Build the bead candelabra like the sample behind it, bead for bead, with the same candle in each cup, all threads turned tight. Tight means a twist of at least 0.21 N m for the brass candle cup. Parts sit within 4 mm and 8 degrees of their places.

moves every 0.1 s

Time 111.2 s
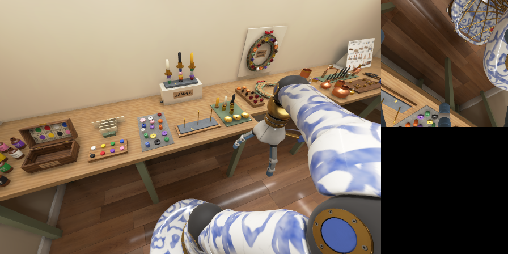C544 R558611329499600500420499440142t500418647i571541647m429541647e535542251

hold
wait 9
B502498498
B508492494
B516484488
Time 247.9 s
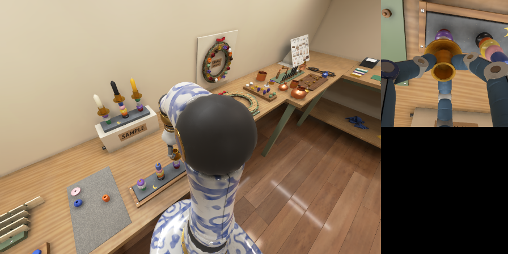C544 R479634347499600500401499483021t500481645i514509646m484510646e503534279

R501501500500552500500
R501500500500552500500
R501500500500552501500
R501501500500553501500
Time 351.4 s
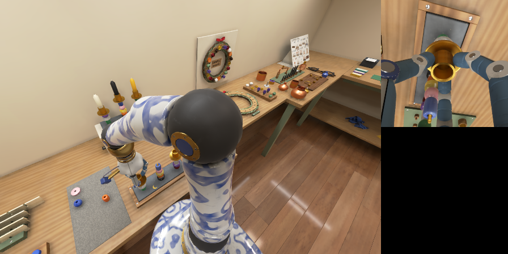C544 R443642321500600501464499593026t500478647i517510647m482511647e500535283

Ri495497499m500500499
Rt500507497i492496496m508495496
Rt500520491i479488487m523487486
Rt500525487i473484480m529483480
hold
R500500500t500524487i472483480m530483480
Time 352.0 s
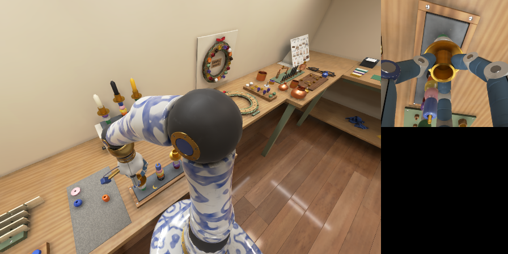C544 R443642321500600501465499594022t500480646i515509646m483510646e500535284

R500500500500501500500t500527485i470482477m533481476
R500500500500505500500t500530482i467480472m535480472
R500500500500510500500t500531481i466479470m536479470
R500500500500514500500t500526485i470482477m531481477
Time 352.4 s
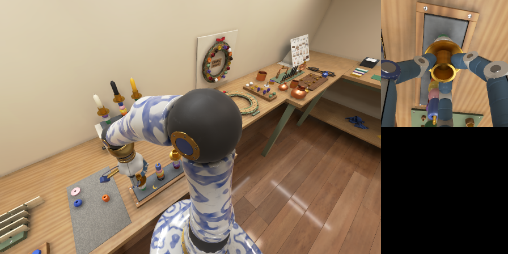C544 R443642321500600501472499596021t500481646i515508646m484511646e500535284

R499500500500514500500t500522488i473485482m526483482
R499500500500514500500t500524487i471485480m527481480
R499500500500514500500t500527485i467484476m529478477
R499500500500514500500t500529483i464484472m531476473
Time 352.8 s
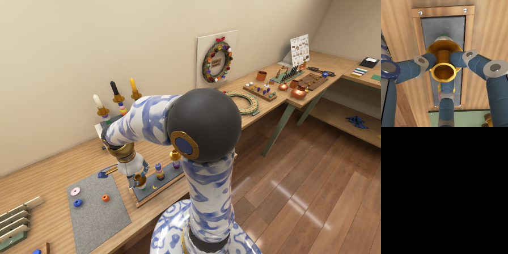C544 R443642321501600500495500600021t500480646i517506646m486512646e500535284

R499500500500514501500t500530481i462484470m532474471
R499500500500515501500m531474471
R499500500500515500500m531473471
R498500500500514500500
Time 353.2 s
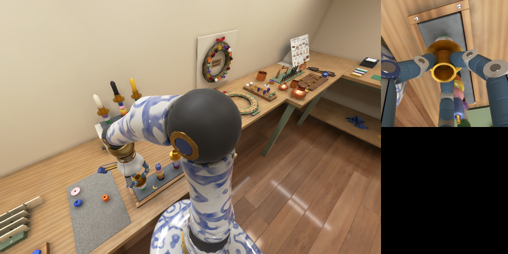C544 R443642321500600500516500599021t500481646i517506646m486512646e500535284

R498500500500514500500
R499500500500509500500i461485470m530472471
hold
hold
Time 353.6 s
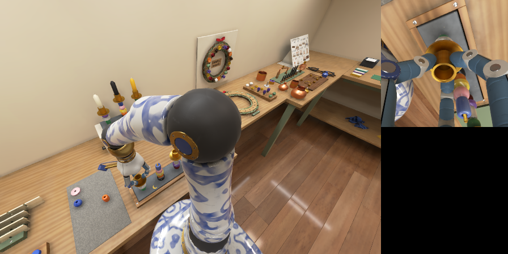C544 R443642321501600500525500597021t500481646i517506646m486512646e500535284

R498500500500505500500i461486470m530471471
R498500500500509500500
R499500500500510500500i460487470m529470471
R499500500500510501500
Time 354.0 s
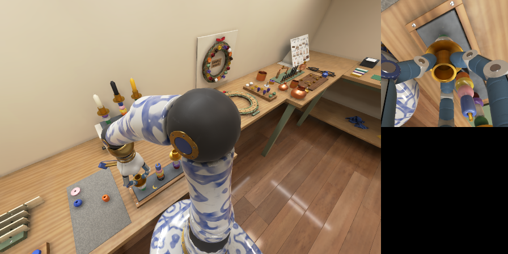C544 R443642321501600500536500593021t500481646i517506646m486512646e500535284

R499500500500510501500
R499500500500510500500
R499500500500510500500t501530482i460487469m529469471
R499500500500510500500
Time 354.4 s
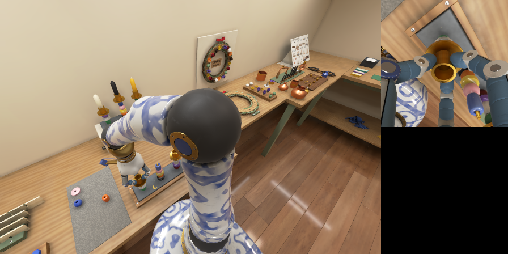C544 R443642321500600500548500588021t500481646i516507646m486512646e500535284

R499500500500511500500
R498500500500511500500
R499500500500510500500t501530482i459488469m528468470
R499500500500510500500
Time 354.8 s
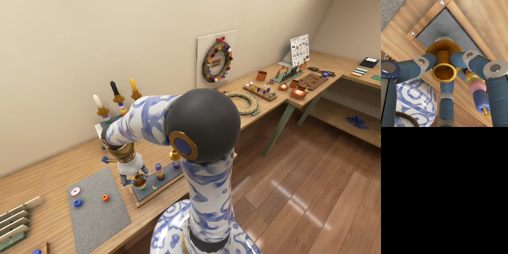C544 R443642321501600500558499581021t500481646i516507646m486512646e500535284

R499500500500511500500
R499500500500511501500
R499500500500511500500t501530482i460490470m528466470
R500500498500510500500
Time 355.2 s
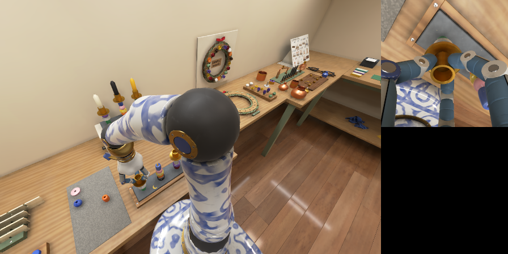C544 R443642321501600500569499572020t500481646i514505645m485513646e500535284

R500500498500506500500t501530482i461493472m529464469
R500500498500503500500
hold
Rt501529482i461495473m528462469
Rt501523487i468493479m525469476
Rt500508497i489497495m509488495
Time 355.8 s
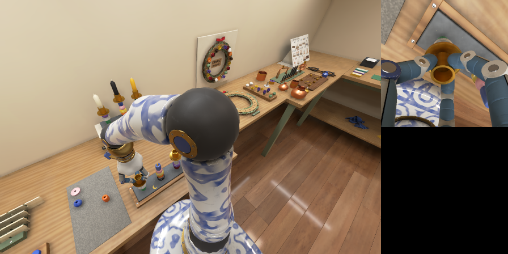C544 R443642321501600500573499569020t500482646i514505645m485514646e500535284

Rt500499500i500501500m500500501
Rt500499500i500501500m499500500
Rt500498500i500501500m498499500
R501500499t500498499i500501499m497499499
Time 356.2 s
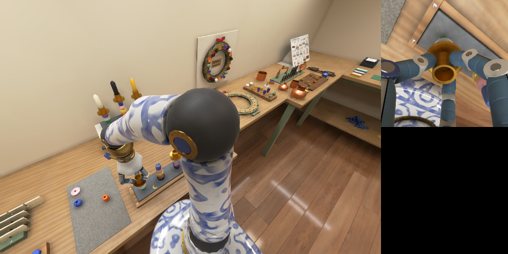C544 R443642321501600500573499568025t500480646i518505646m484517647e500535284

Rt500495500i504505500m494500500
Ri505507500m494499500
Ri505508500m495498500
Rt500498501i503505501
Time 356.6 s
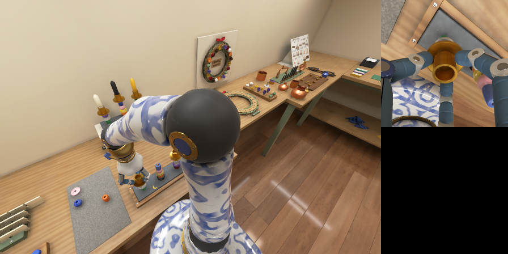C544 R443642321501600500573499568034t500475646i522510646m479516647e500535284

R500498500i501502501m499498500
R500491500
R501483501t500497500i502501500m498501500
R507478505500496500500t500491500i507504500m493504500
